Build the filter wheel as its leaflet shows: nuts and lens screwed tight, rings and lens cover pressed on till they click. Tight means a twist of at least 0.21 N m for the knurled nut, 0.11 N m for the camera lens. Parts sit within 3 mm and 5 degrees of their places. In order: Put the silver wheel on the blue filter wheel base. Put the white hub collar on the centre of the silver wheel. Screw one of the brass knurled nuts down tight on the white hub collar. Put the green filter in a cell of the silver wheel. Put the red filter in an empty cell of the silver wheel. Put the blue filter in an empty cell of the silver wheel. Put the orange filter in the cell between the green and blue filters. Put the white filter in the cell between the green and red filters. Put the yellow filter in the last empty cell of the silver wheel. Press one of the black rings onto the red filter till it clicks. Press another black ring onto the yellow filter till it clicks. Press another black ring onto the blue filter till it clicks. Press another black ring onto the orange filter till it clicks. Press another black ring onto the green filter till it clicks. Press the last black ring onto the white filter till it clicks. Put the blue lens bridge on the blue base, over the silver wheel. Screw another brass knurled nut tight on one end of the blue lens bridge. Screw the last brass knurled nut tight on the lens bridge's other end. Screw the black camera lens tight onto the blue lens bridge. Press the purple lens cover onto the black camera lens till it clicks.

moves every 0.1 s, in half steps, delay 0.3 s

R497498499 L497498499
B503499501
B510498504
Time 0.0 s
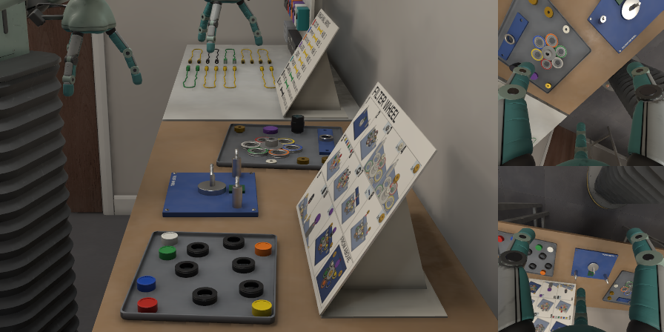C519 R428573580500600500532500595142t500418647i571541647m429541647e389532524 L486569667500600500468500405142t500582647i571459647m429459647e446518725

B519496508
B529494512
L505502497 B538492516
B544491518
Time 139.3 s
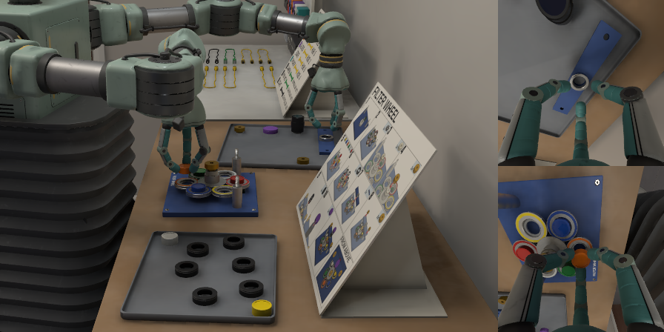C519 R468624607500600500415500553024t500480646i517510646m481511646e465566537 L553627699500600500557500582037t500527647i523487646m478487646e483561715

R504520498
R501528497
R499526498
R497522499
R499516498
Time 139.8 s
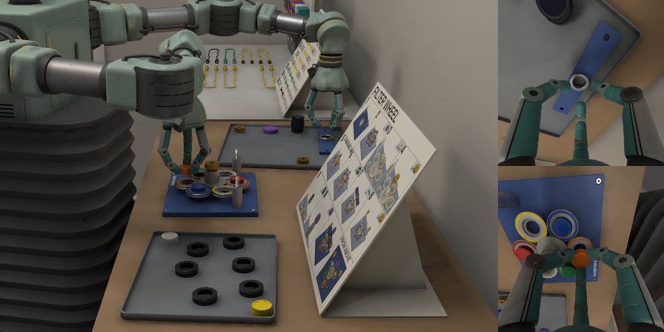C519 R468626607500600500415500553024t500480646i517510646m481511646e465568537 L553627699500600500557500582037t500527647i523487646m478487646e483561715

hold
R497502499
hold
hold
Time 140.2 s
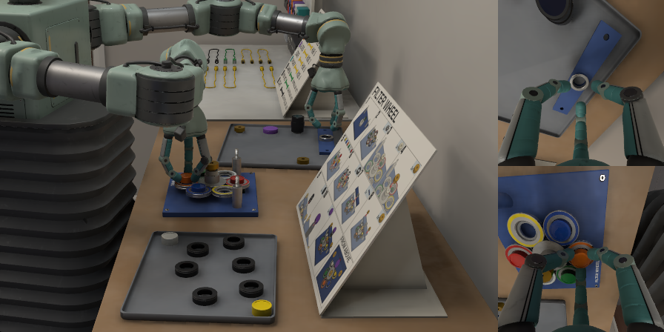C519 R469630607500600500415500553024t500480646i517510646m481511646e465570537 L553627699500600500557500582037t500527647i523487646m478487646e483561715

hold
R497500499498500501500t500507497i491495496m509496496
Rt500502499i497498499m503498499
Rt500499500i501500500m499500500
Rt500498500i502501500m498501500
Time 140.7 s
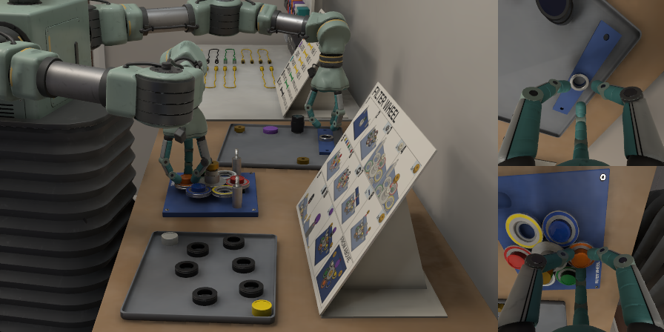C519 R469630607500600500415500553024t500480646i517510646m482510646e465570537 L553627699500600500557500582037t500527647i523487646m478487646e483561715

Rt500497500i503502500m497502500
Rt500496500i503502500m497502500
Ri503502500m497502500
Rt500497500i503502500m497502500
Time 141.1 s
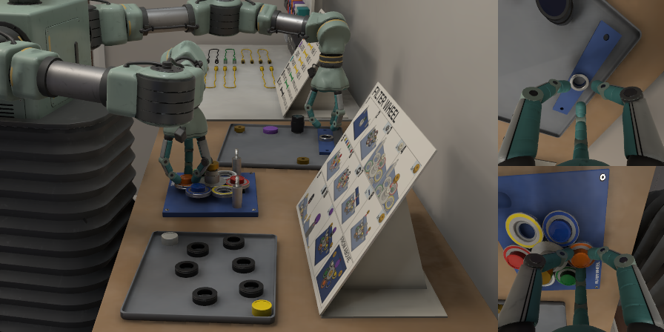C519 R469630607500600500415500553028t500478646i519510646m480511646e465570538 L553627699500600500557500582037t500527647i523487646m478487646e483561715

R497496499i503502500
R499492498t500498500m498502500
R498484496502498499500
R498474492502488499500i500500501m501499500
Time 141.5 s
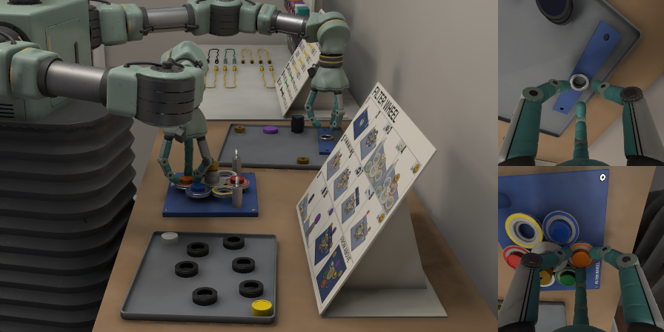C519 R468630607500600499415500553034t500475646i521512646m477513646e465570538 L553627699500600500557500582037t500527647i523487646m478487646e483561715

R497468484500472500500
R497468466499444498500
R495474449499420498500m500500501
R494480429500398500500
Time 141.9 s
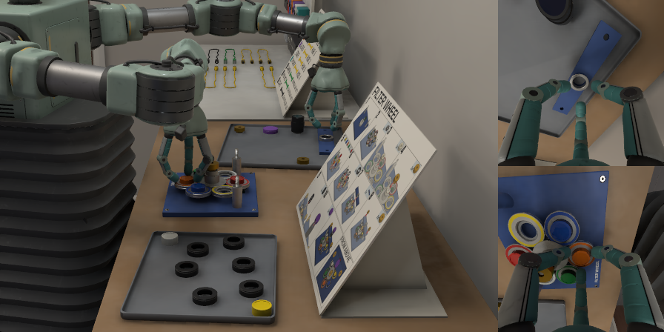C519 R469627607500600500412500548037t500474646i523513647m477513646e465567537 L553628699500600500557500582037t500527647i523487646m478487646e483561715

R494484416498384501500
R494488410498376501500
R495492409500372500500
R494494410500370500500
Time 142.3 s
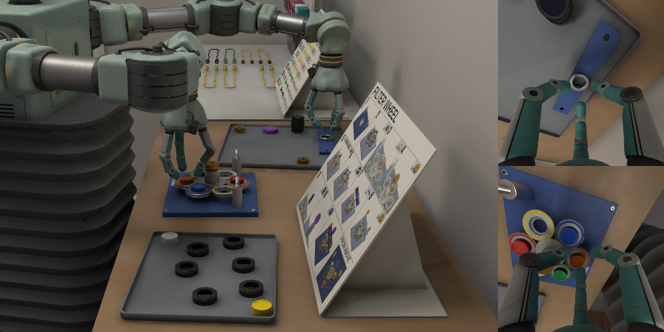C519 R468624598501600500400501506037t500474646i523513647m477513647e461559527 L553627699500600500557500582037t500527647i523487646m478487646e483561715

R495496409500370500500
R494496410498370501500
R495498409498370501500
R495500409498370501500
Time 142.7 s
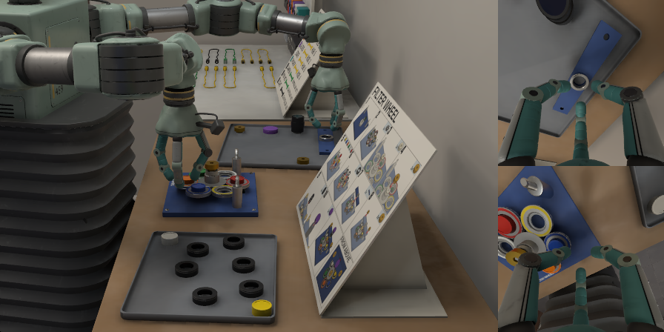C519 R467623584501600500421501438037t500474646i523513647m477513647e452552514 L553627699500600500557500582037t500527647i523487646m478487646e483561715

R495502409500370500500
R494504410500370500500
R494504410500370500500
R495506418498380501500
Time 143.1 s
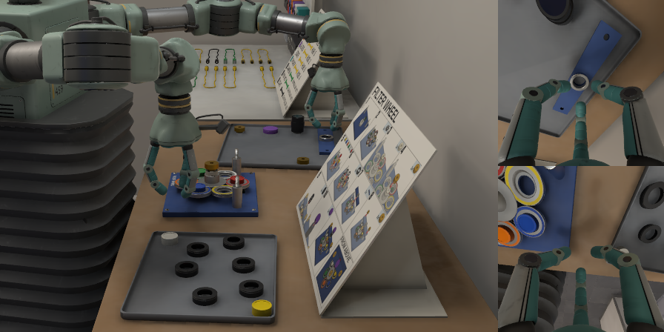C519 R467623567500600500493500400037t500474646i523513647m477513647e441547504 L553627699500600500557500582037t500527647i523487646m478487646e483561715

R495506427498394501500
R495510444498416501500
R496510460500438500500
R498506479499462498500
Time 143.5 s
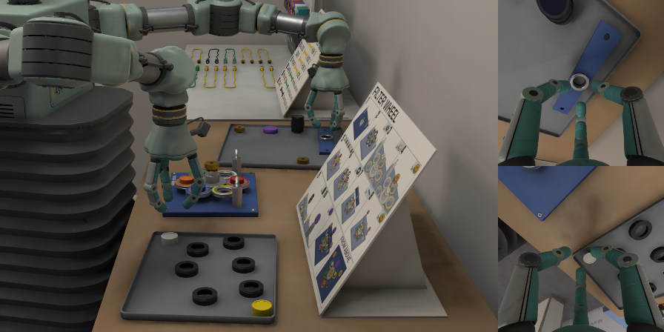C519 R466624554500600500552500415037t500474646i523513647m477513647e430544496 L553627699500600500557500582037t500527647i523487646m478487646e483561715

R499502489
hold
hold
hold
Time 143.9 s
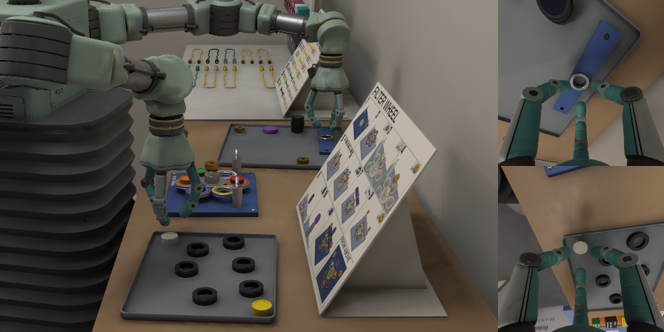C519 R466626548500600500578500438037t500474646i523513647m477513647e426544494 L553627699500600500557500582037t500527647i523487646m478487646e483561715

R497514504501492502500
R498528505501486502500
R498538505501486502500
R500534504
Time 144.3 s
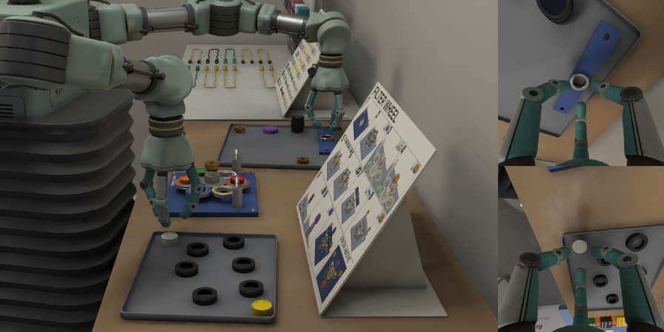C519 R466627548501600500579499439037t500474646i523513647m477513647e426544494 L553627699500600500557500582037t500527647i523487646m478487646e483561715

R496528502
R498522501e512510507
R497518499
R498514501
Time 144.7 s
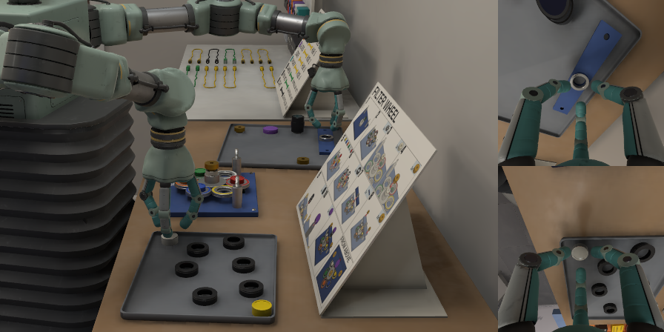C519 R466633548500600500583500444037t500474646i523513647m477513647e429548494 L553627699500600500557500582037t500527647i523487646m478487646e483561715

R498512501
R498510501
R497506499
hold
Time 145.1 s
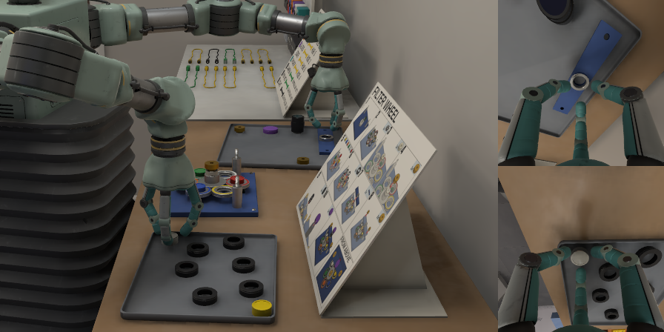C519 R466636548500600500583500444037t500474646i523513647m477513647e430549495 L553627699500600500557500582037t500527647i523487646m478487646e483561715

hold
hold
Rt500504501i495497500m505497500
hold
Rt500505500i495497499
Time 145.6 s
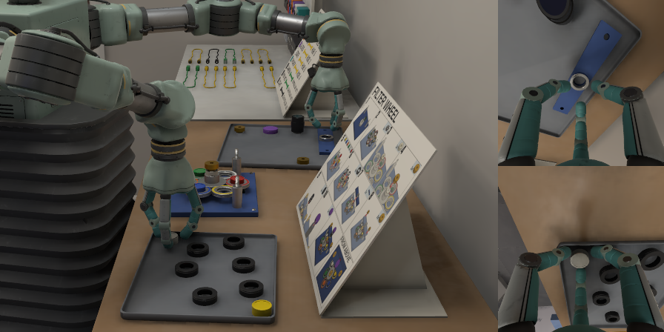C519 R466637548500600500583500444037t500474646i523513647m477513647e430549495 L553627699500600500557500582037t500527647i523487646m478487646e483561715

Rt500506500i494497500m505497500
Rt500501500m501500500
Rt500503499i497498499m504498499
Rt500506497i493496496m508495496
Rt500508496i491495494m511494494
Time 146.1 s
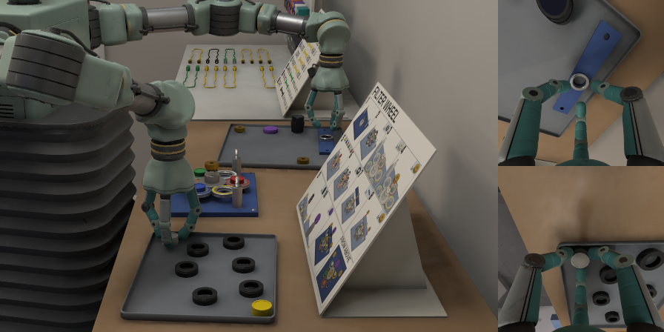C519 R466637548500600500583500444027t500478648i517510648m481511648e430549495 L553627699500600500557500582037t500527647i523487646m478487646e483561715

Rm510494495
hold
R498492501i492495496
R498484501
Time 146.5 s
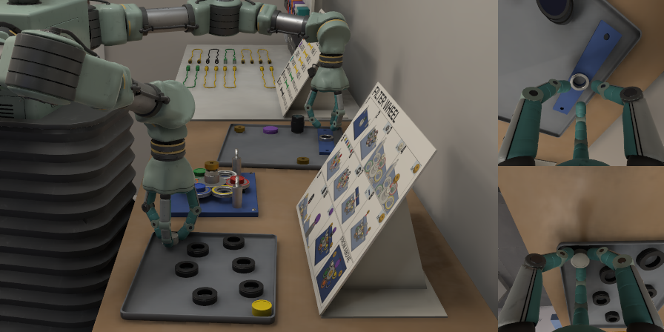C519 R466637548500600500583500444025t500479647i516510646m482511647e430549495 L553627699500600500557500582037t500527647i523487646m478487646e483561715

R495474507500496500500
R488470521500490500500
R479474544500480500500
R473480569500470500500
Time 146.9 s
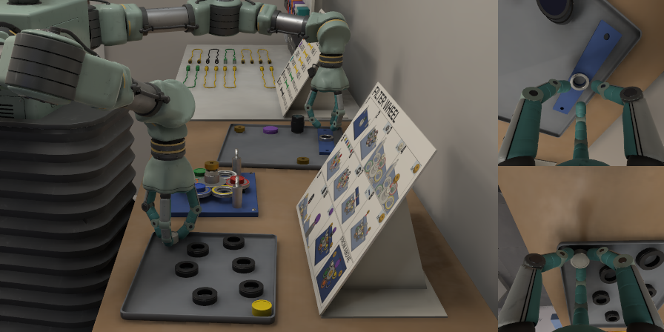C519 R466636548500600500583500444025t500479646i516509646m482511647e430548495 L553627699500600500557500582037t500527647i523487646m478487646e483561715

R468488589500462500500
R467492605500454500500
R469496615500450500500
R475496621500448500500
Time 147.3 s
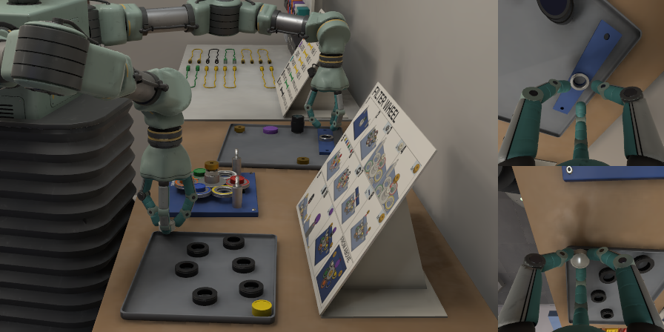C519 R463632556500600500589500455025t500479646i516509646m482511647e435546499 L553627699500600500557500582037t500527647i523487646m478487646e483561715

R482490622500448500500
R490476621502450499500
R498464619503452501500
R508456616503452501500
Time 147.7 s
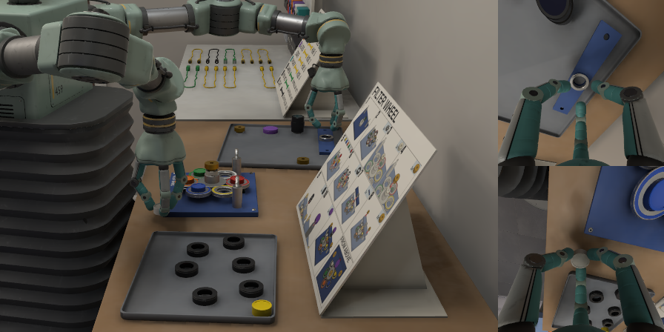C519 R459631578500600499599500485025t500479646i516509646m482511647e450544514 L553627699500600500557500582037t500527647i523487646m478487646e483561715

R520452613500452500500
R530452608500452500500
R546456602502452499500
R560462595502450499500
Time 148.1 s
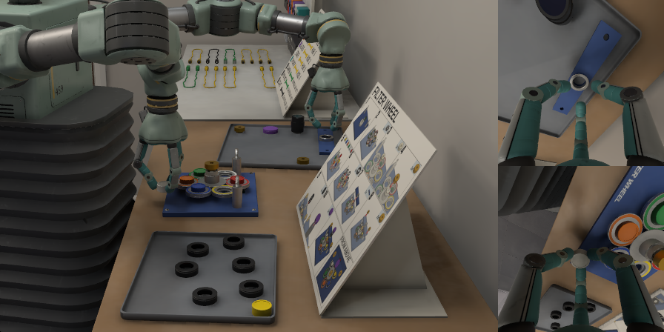C519 R460625597500600500599500513025t500479646i516509646m482511647e460539533 L553627699500600500557500582037t500527647i523487646m478487646e483561715

R574474584502456499500
R586492567502464499500
R587508546502478499500
R582522527502488499500
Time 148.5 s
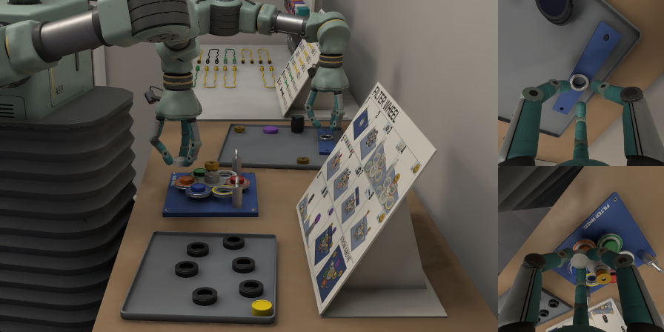C519 R468619612500600500593500537025t500479646i516509646m482511647e464535548 L553627699500600500557500582037t500527647i523487646m478487646e483561715

R566524512t500508497m509493495
R546524504t500509497i491494496m511492495
R527518500t500507498i493495497m509494496
R513510498t500507497
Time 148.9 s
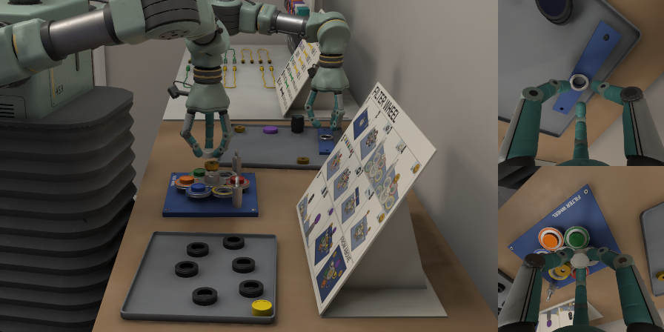C519 R483621620499600500587500548025t500479646i516509646m482511647e467538556 L553628699500600500557500582037t500527647i523487646m478487646e483561715

hold
hold
hold
R498508496
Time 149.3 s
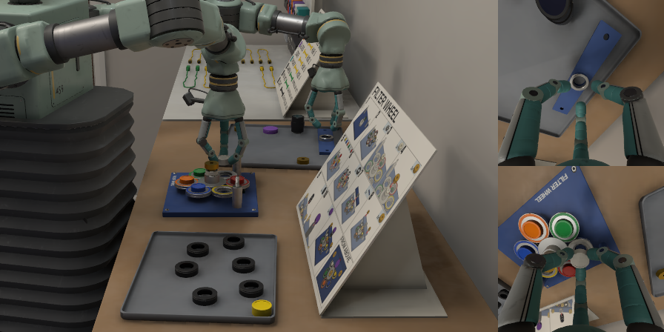C519 R488624620500600500587500549025t500479647i517509646m482510647e467540557 L553627699500600500557500582037t500527647i523487646m478487646e483561715

R500518496499500498500
R500526496
R501526497
R499522498500500500500
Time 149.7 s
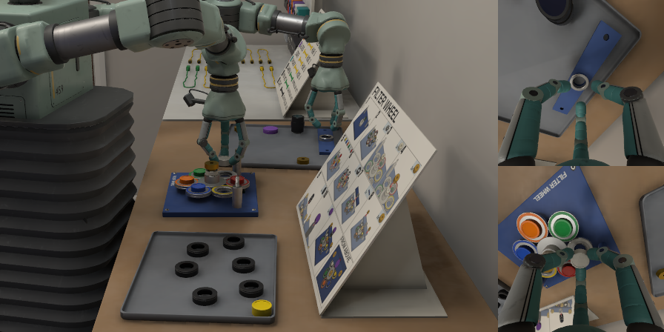C519 R488625620500600500587500549025t500479646i517509646m482510647e468541557 L553627699500600500557500582037t500527647i523487646m478487646e483561715

R499516498
R496510497
hold
hold
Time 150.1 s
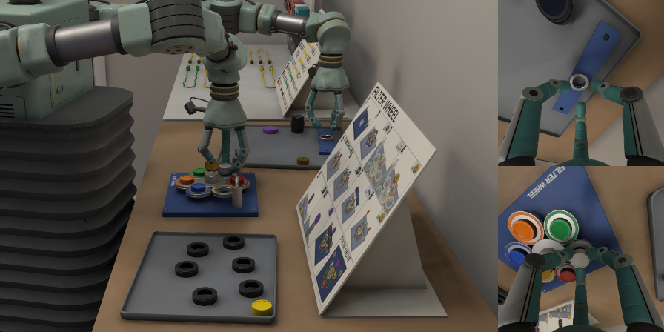C519 R489630620500600500587500549025t500479646i517509646m482510647e468544557 L553628699500600500557500582037t500527647i523487646m478487646e483561715

Rt500508497i491495496m510493495
R497498499t500509496i489494495m511492494
Rt500510496i488494494m512491494
Rt500505498i494497497m506495497
Rt500499500i501500500m500501500
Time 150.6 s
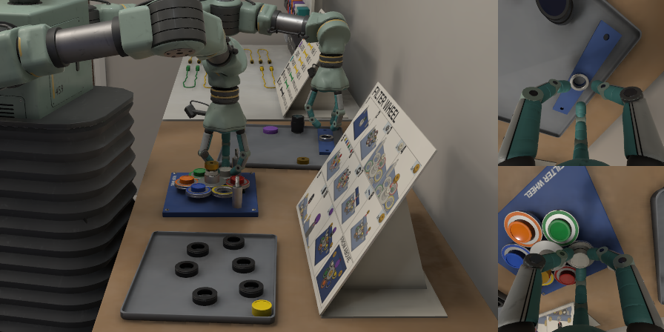C519 R488630620500600500587500549025t500479646i517509646m482510646e468544557 L553627699500600500557500582037t500527647i523487646m478487646e483561715

Rt500498500i502501500m499501500
Rt500497500i503501500m498502500
Rt500497500i503502500m497502500
Rt500497500i503502500m496502500
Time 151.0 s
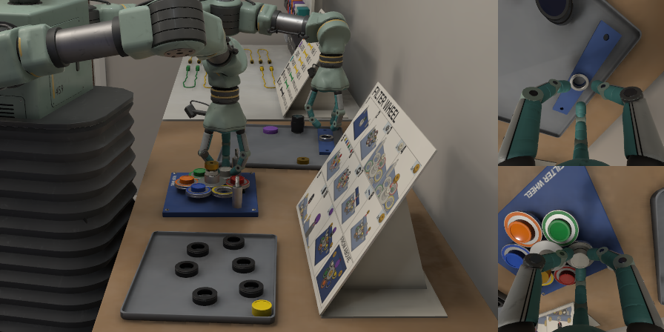C519 R488630620500600500587500549027t500478647i517510646m481511647e468544557 L553627699500600500557500582037t500527647i523487646m478487646e483561715

Rt500497500
Rt500497500m497502500
R496492497
R496484497
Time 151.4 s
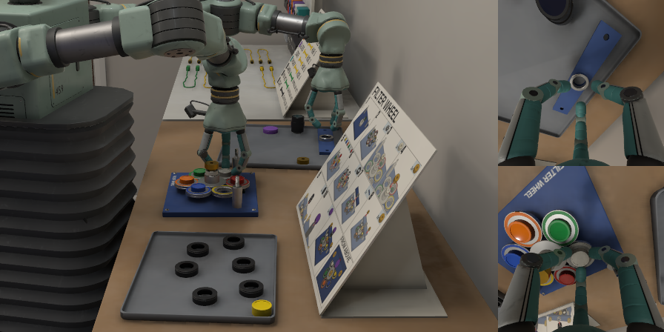C519 R489630620500600500587500549033t500474646i520511646m478512646e468544557 L553627699500600500557500582037t500527647i523487646m478487646e483561715

R496466495500506500500m500500501
R497448495500516500500t500501500i502501500m501499500
R499432480500530500500
R504422462500544500500
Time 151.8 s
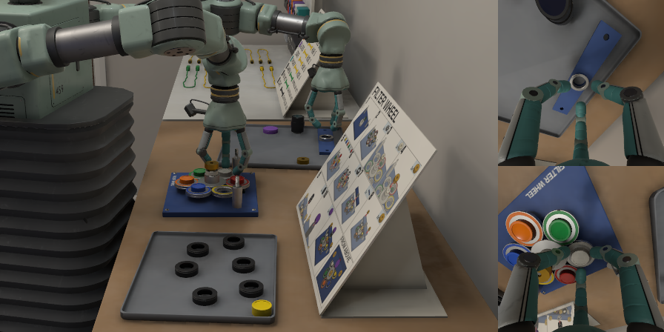C519 R488627619500600500588500547037t500472646i521512646m476514647e468543557 L553628699500600500557500582037t500527647i523487646m478487646e483561715

R507420432500556500500
R513426404500564500500
R515440381500570500500
R518456369500572500500
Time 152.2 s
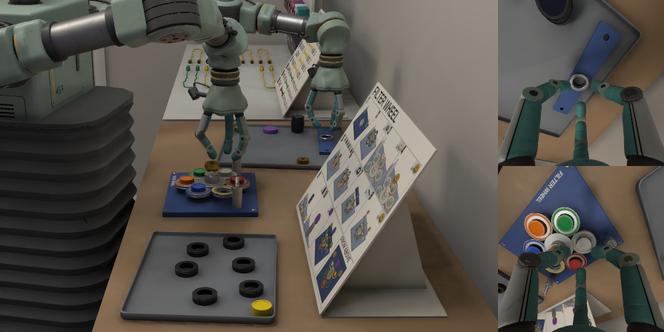C519 R489617615500600500596500528037t500473646i523513646m477513647e465536552 L553627700500600500557500582037t500527647i523487646m478487646e483561715

R517472362500574500500
R516482361500574500500
R518490360500574500500
R518496360500572500500
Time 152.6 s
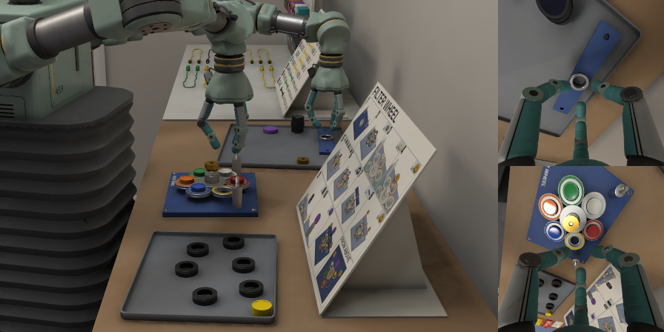C519 R492609594500600500599500488037t500474646i523513646m477513647e458531535 L553627699500600500557500582037t500527647i523487646m478487646e483561715

R517502358498572501500
R517506358498574501500
R517510358498574501500
R518514360499574498500
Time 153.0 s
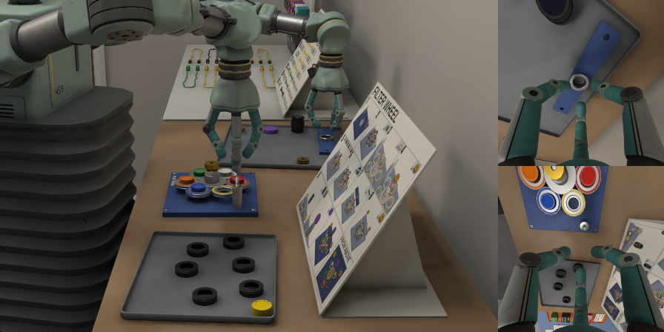C519 R495608571500600500586500448037t500474646i523513646m477513647e449532519 L553627699500600500557500582037t500527647i523487646m478487646e483561715

R518516360499572498500
R518520360499574498500
R518522360500574500500
R517524362500574500500
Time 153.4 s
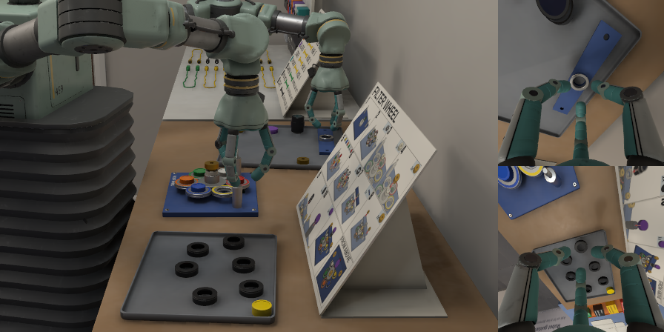C519 R498610548500600500557500418037t500474646i523513646m477513647e441536508 L553627699500600500557500582037t500527647i523487646m478487646e483561715

R517526362500572500500
R517526362497572499500
R517530362497572499500
R516532365497574499500
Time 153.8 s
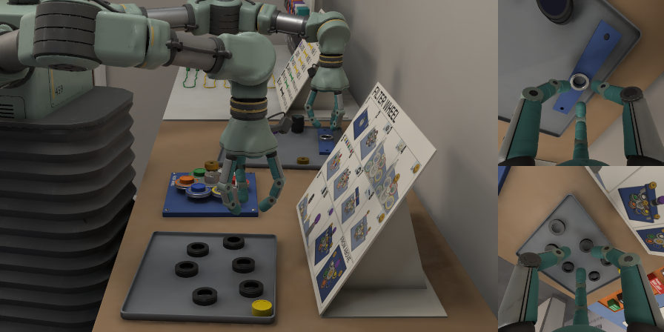C519 R501614525500600501517501402037t500474646i523513646m477513647e436541501 L553627699500600500557500582037t500527647i523487646m478487646e483561715

R515534372499570498500
R514534384499564498500
R512530405499552498500
R508526429499540498500
